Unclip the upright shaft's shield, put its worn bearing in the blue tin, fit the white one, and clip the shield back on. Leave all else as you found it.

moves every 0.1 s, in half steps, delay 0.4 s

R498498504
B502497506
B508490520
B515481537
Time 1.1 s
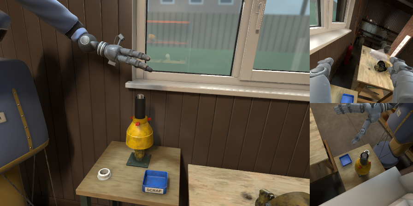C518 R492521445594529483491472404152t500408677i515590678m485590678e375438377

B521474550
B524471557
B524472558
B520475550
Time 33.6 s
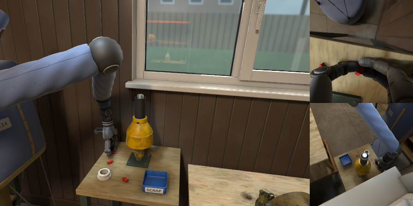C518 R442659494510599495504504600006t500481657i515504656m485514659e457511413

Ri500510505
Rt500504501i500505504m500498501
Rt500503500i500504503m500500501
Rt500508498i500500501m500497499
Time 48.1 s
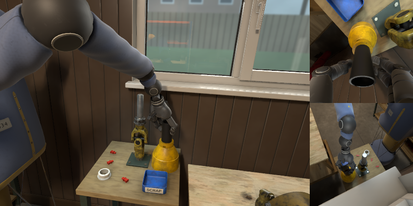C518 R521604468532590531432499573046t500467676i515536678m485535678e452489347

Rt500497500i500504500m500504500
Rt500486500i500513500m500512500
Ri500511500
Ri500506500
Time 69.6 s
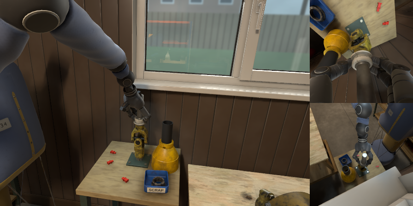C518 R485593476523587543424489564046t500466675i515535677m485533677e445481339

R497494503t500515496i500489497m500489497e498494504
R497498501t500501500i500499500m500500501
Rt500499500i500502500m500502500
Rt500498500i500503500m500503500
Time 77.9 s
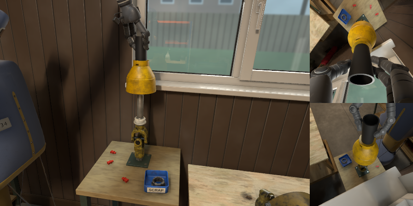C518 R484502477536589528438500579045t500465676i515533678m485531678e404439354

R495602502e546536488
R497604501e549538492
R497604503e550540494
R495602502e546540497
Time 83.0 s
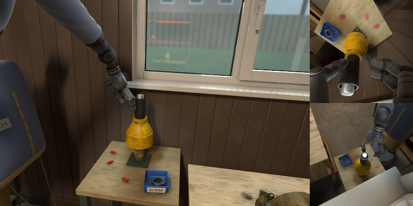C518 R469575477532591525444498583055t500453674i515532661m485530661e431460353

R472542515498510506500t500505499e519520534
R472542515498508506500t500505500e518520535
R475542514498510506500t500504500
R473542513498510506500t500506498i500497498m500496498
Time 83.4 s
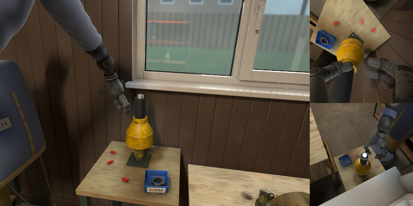C518 R464585480529593521450496586033t500469659i515524660m485523660e435463361

R473542513495510507500t500501500i500499500m500499500
R473544513495510507500t500505498i500496498m500496498
R473544513496510505500t500500501i500501501m500502501e515522538
R473542513498510506500e513520538
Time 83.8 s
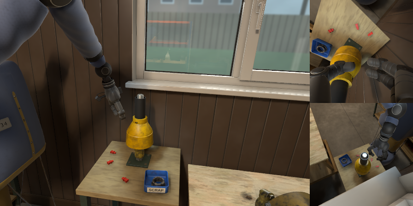C518 R458595483527595517457496590026t500474658i515523660m485523660e438467369

R473542513498510506500
R476544512495510507500
R477544510495512507500
R476544512496512505500
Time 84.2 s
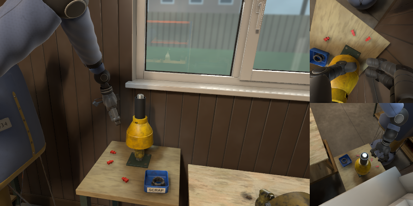C518 R452605486523596513464496593021t500477658i515521659m485521659e442471378

R477544510496512505500
R478544511495512507500e513530538
R479546509495514507500e512532539
R479546509495516507500e515536538
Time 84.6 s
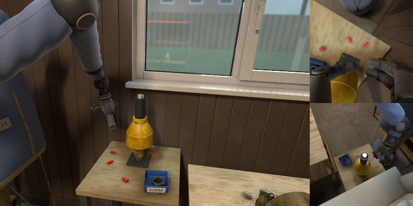C518 R447615488519598508473498596024t500476658i515522660m485522660e445477387

R481546510495516507500e515538536
R481548510493514506500
R481546510493512506500
R481546510496512505500
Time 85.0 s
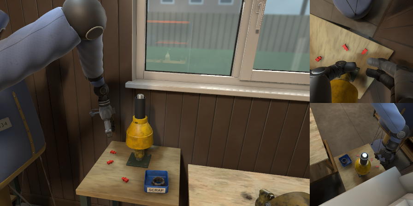C518 R443626490515599503483500599024t500476658i515522660m485522660e448484396

R482544508497508503500
R482544508
R484540507e505526524
R490534504
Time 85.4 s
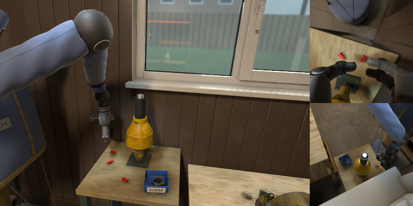C518 R439637492510599497494504600024t500476658i515522660m485522660e451492404

R497526503
R506520502
R508512501
hold
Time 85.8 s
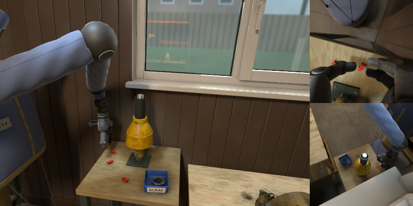C518 R436647493509599495496505600024t500476658i515522660m485522660e453499411

hold
R498498499
hold
hold
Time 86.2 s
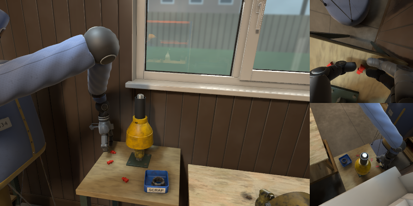C518 R437651494509600495496505600024t500476658i515522660m485522660e454503412

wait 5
R515508500501502498500t500501500m500499500
R530518501t500505499i500497499m500496499
R528524501t500502500i500499500m500499500
R517524500t500505498i500496498m500496498
R504520502t500499500i500499500m500499500e501512507
R500514500t500503499i500497499m500497499
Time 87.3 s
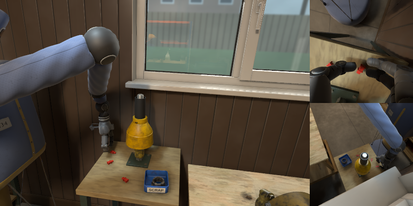C518 R438652494509599496496505600023t500477658i515522660m485522660e454504412

R498508499t500502501i500497501m500497501
R498504499t500503501m500496501
Rt500503501i500497502m500496501
Rt500503501m500496500
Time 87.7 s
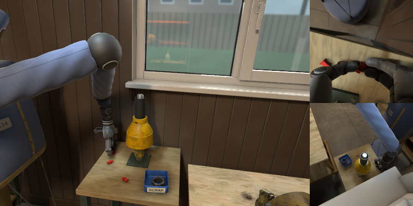C518 R442657494509599495497505600016t500481657i515519659m485519659e456508413

Rt500498500i500497502m500501500
Ri500497502
Ri500497502
Ri500497502
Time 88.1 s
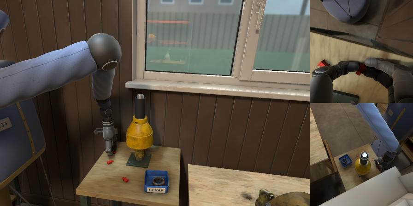C518 R442658494509599496497504600011t500483658i515517658m485516660e456508413

Ri500497501
Ri500497501
Ri500497501
Ri500497502
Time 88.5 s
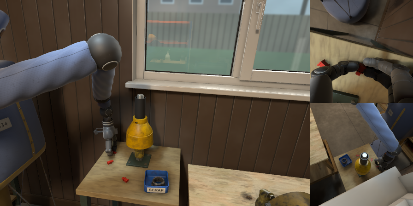C518 R442658494509599496497504600011t500481658i515513659m485516660e456508413

R498502499t500501500i500502502m500499500
Rt500506498i500499500m500496498
Rt500510496i500497499m500493497
Rt500511495i500494498m500491496
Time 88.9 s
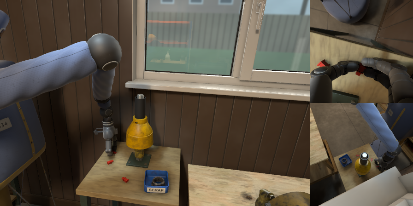C518 R443658494509599496497504600009t500481658i515509658m485517660e456508413

hold
Rt500508496i500496499m500490496
R498498499t500508496m500489496
R498490499t500509496
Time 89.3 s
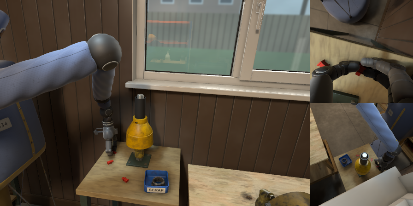C518 R443658494509599496497505600004t500485657i515507657m485515659e456508413

R498480499t500509495i500498499m500488495
R497472501
R500464500500502500500
R506448500498506499500
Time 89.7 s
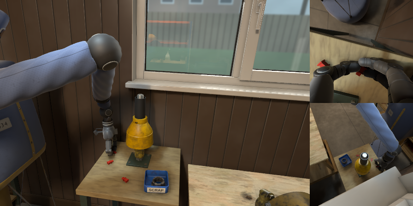C518 R443658494510599496497505600000t500487657i515502656m485515659e456508413

R513432501498510499500e487458484
R522420500498516499500e483450478
R529410497498522499500e483452474
R532408496496524498500e483454474
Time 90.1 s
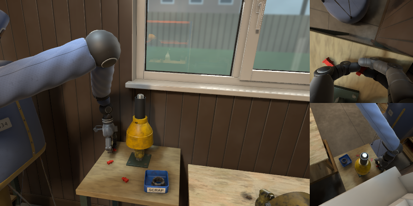C518 R443653494510599496497505600000t500487658i515502656m485515660e455505411

R536406497497524497500e481454477
R536408497497526497500e479456483
R537408500496526498500e477458486
R542412502497526497500e476462495
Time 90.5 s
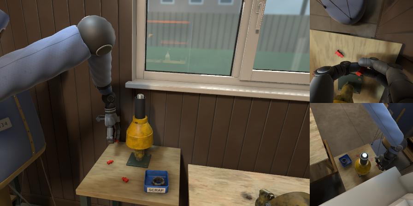C518 R447636493509599493509506599000t500487658i515501656m485515660e451494407

R548418504497526497500e476466501
R556430506497524497500
R559444504497520497500
R553466502
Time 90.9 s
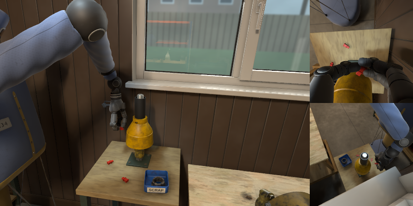C518 R456615492509599490528507596000t500487658i515501656m485515660e446484402

R544484498
R522494498
hold
R498498499501502498500
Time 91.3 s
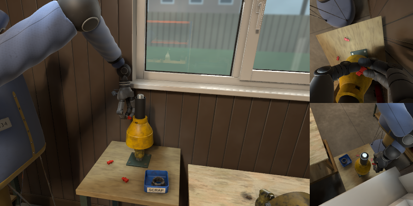C518 R468600493509599487545508589000t500487658i515501656m485515660e442478403

hold
hold
hold
R499498493
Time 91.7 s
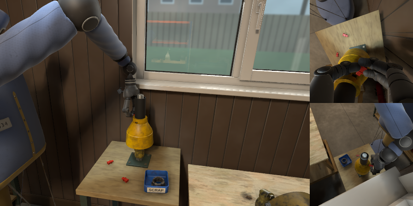C518 R474598493509599486546508588000t500487658i515501656m485515660e442478403

R499500487
R502500486
R503498488e500496496
R505498489
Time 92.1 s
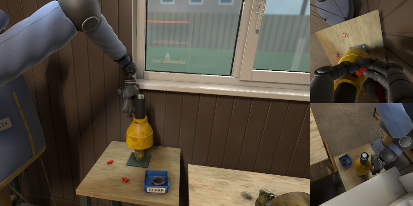C518 R474598493509599486547508588000t500487658i515501656m485515660e442478403

R504498491
R502498494
Rt500508495i500499501m500488495
Rt500507497i500501502m500489496
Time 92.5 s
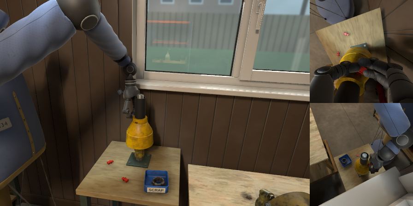C518 R475598489509599486547508588000t500487658i515501656m485515660e442477400

Rt500507496i500501501
hold
R502498496t500508495i500499499m500489495
R506498491
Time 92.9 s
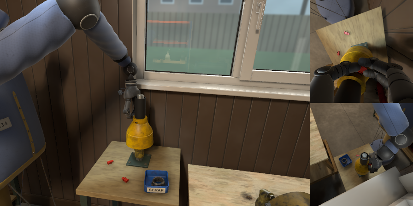C518 R476598488509599486547508588000t500487658i515501657m485515660e442477399

R507498488
R507500488t500509495m500488495
Rt500510494i500498499m500487494
hold
